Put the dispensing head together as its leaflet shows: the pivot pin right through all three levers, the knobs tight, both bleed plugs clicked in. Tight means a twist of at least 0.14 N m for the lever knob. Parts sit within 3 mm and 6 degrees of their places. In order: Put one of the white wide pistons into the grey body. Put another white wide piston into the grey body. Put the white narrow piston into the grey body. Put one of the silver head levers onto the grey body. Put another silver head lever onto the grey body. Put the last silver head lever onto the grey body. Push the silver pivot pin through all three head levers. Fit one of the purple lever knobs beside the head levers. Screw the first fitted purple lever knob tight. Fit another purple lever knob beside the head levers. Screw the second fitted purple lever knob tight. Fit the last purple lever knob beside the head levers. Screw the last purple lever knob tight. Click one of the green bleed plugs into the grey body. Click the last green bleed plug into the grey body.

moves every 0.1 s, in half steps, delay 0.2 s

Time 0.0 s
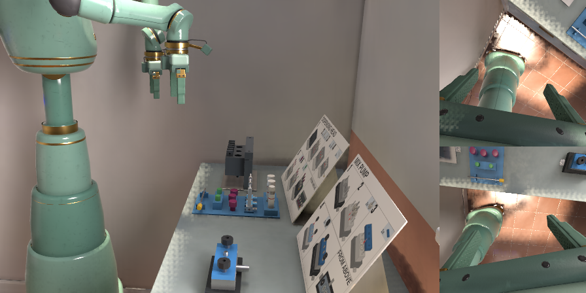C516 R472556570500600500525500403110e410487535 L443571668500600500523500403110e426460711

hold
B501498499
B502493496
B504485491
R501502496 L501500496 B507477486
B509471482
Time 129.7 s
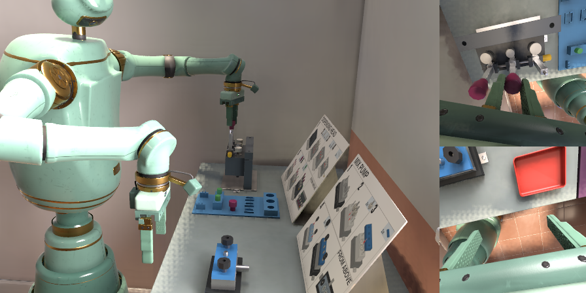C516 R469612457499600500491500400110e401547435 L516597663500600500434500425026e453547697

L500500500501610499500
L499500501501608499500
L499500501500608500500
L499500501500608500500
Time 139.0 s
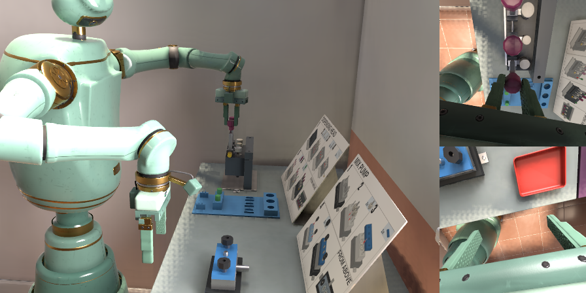C516 R469612457499600500491500400110e401547435 L515594648500600500595500468026e459537694

L500506500
hold
hold
L499500499500550500500
L499500499500600500500
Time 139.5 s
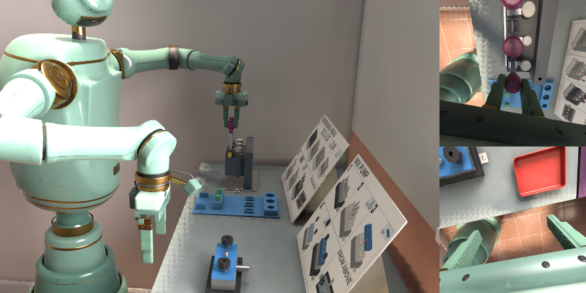C516 R469612457499600500491500400110e401547435 L515596649500600500595500468026e459538694

L499500499500618500500
L500500500500618500500
L500500500500620500500
L500500500500618500500
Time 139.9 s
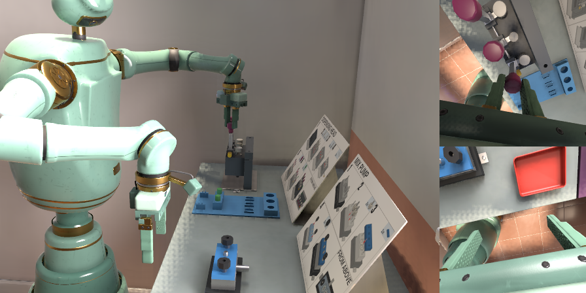C516 R469612457499600500491500400110e401547435 L515596649500600501552501414026e459540694

L500500500500618500500
L500500500500620500500
L499500499500620500500
L499500499500620500500
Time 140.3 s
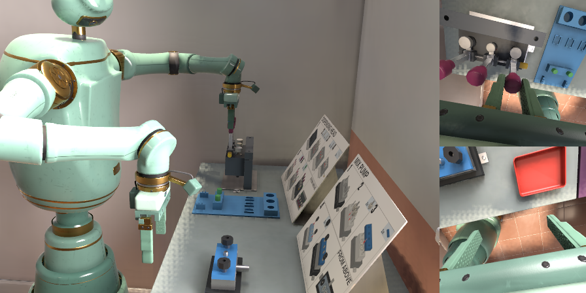C516 R469612457499600500491500400110e401547435 L515596649500600501466500406026e459544694

L500500500500620500500
L500500500500620500500
L499500499499618499500
L499500499499618499500
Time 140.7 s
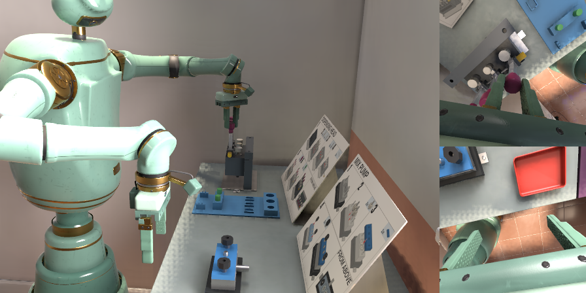C516 R469612457499600500491500400110e401547435 L515596649500600501405500468026e459547693

L500502500500620500500
L500502500500620500500
L499500499500620500500
L497500500500618500500
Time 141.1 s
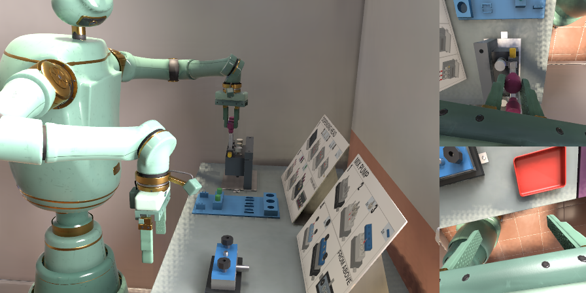C516 R469612457499600500491500400110e401547435 L515596648500600500416500555026e459551693

L499502501499618499500
L500502500499620499500
L500502500500620500500
L500502500500620500500
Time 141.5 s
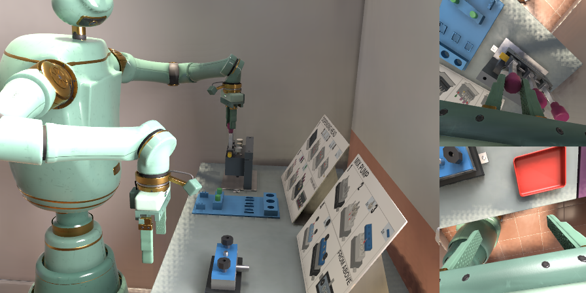C516 R469612457499600500491500400110e401547435 L515596649500600500490500599026e459555692

L499502499500620500500
L499502499500610500500
L500502500500570500500
L500502500500516500511
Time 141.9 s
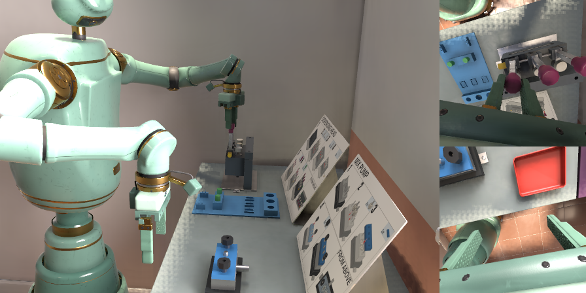C516 R469612457499600500491500400110e401547435 L515596648500600500571500570026e459559690

L500502500500454500500
L499500501499406499500
L499498501499386499500
L499498499500384500500
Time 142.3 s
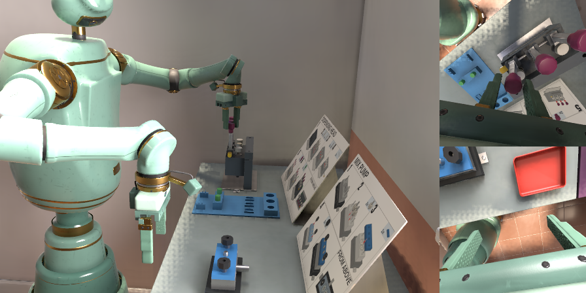C516 R469612457499600500491500400110e401547435 L515596648500600500568500573037e459558691

L500498500499382501500e503482503
L500498500500382500500
L499500501500382500500
L499498501500382500500
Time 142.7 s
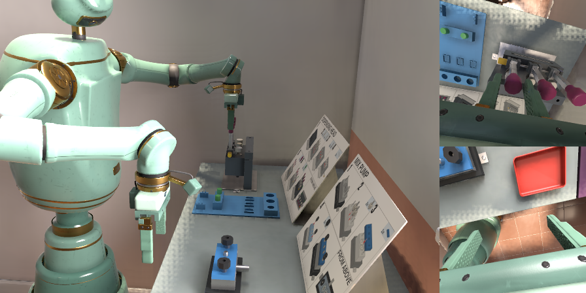C516 R469612457499600500491500400110e401547435 L515596648500600500487500599037e459553692

L500498500500382500500
L500498500500382500500
L500500500500382500500
L497500500500382500500
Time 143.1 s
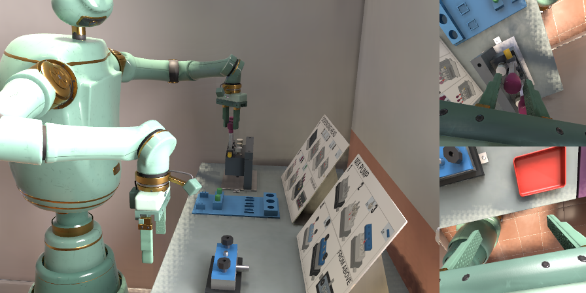C516 R469612457499600500491500400110e401547435 L515596648500600500415500553037e459549693

L497498500500382500500
L500498500499382499500
L500498500499382499500
L500498500499382501500
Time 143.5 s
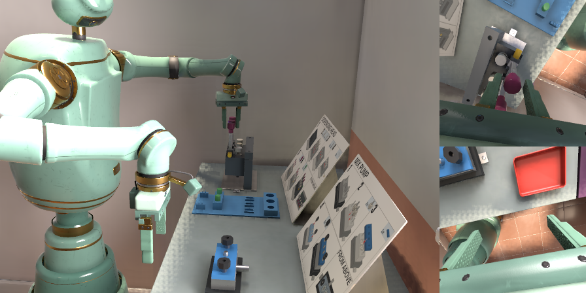C516 R469612457499600500491500400110e401547435 L515596648500600501406500467037e459546694

L500500500499384501500
L499500499500382500500
L497498500500382500500
L499498501500384500500
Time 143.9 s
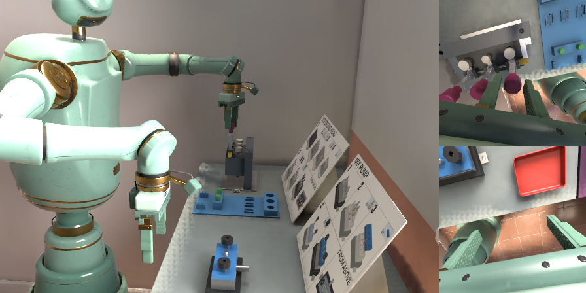C516 R469612457499600500491500400110e401547435 L515596648500600500466500406037e459543694

L500498500500382500500
L500498500499390499500
L500500500499432499500
L497500500499476501500
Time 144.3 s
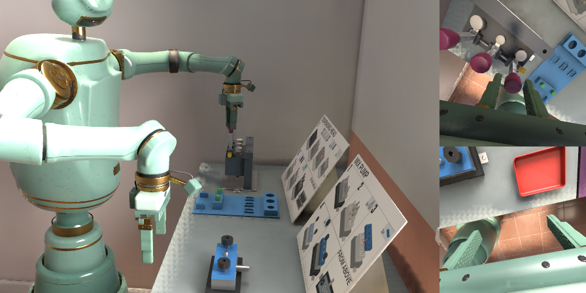C516 R469612457499600500491500400110e401547435 L515596648500600501550501414037e459540694

hold
L500498500
L500500500500500500463
L500500500
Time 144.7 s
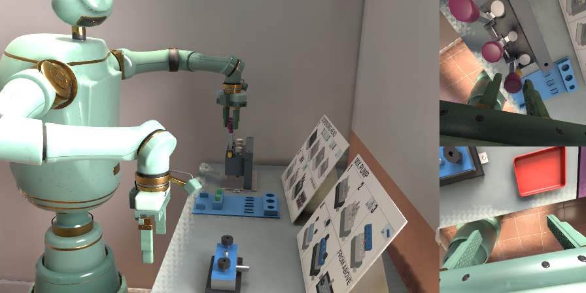C516 R469612457499600500491500400110e401547435 L515596648499600500567500426037e459539694

hold
hold
L500500500500510500500
L500500500501550499500
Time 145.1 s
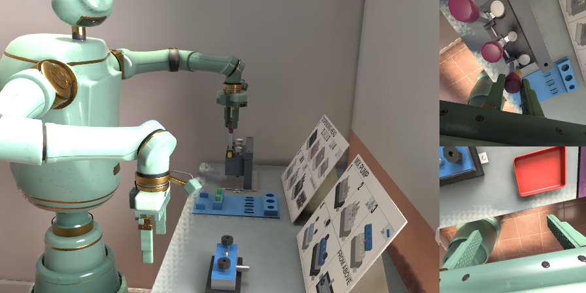C516 R469612457499600500491500400110e401547435 L515596648499600500567500426026e459539694

L499500501501594499500
L499500501500614500500
L500500500500618500500
L500500500501620499500
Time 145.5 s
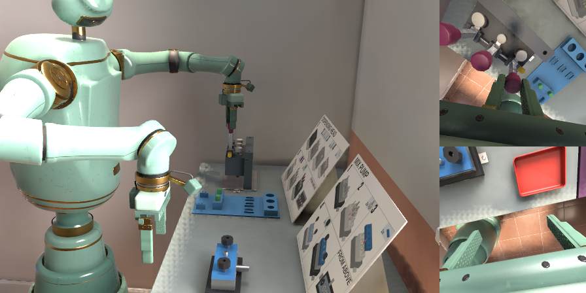C516 R469612457499600500491500400110e401547435 L515596648499600500515500401026e459542694

L500500500500620500500
L500500500500620500500
L500500500499618499500
L500500500499618499500
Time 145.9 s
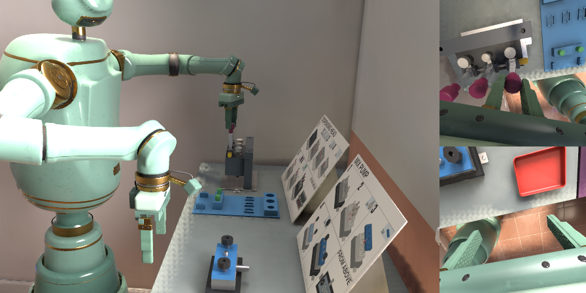C516 R469612457499600500491500400110e401547435 L515596649499600501431500427026e459545694

L499500499500620497500
L499500499501620499500
L500500500500620500500
L500500500500620500500
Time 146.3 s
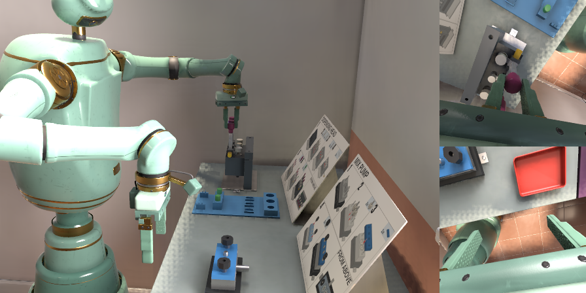C516 R469612457499600500491500400110e401547435 L515596649500600501400500508026e459548693

L499500499500620500500
L499500499500620500500
L499500499500618500500
L499500499499618499500
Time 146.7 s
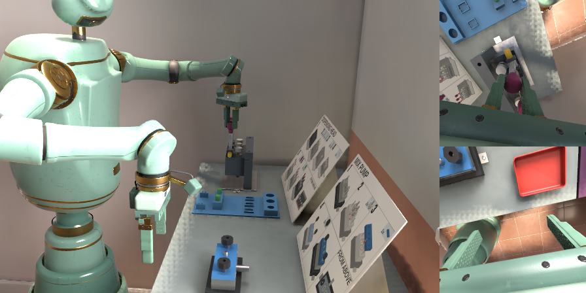C516 R469612457499600500491500400110e401547435 L515596649500600501444499583026e459552693

L499500499499620501500
L499500499499620501500
L500500500500620500500
L499500499499620499500
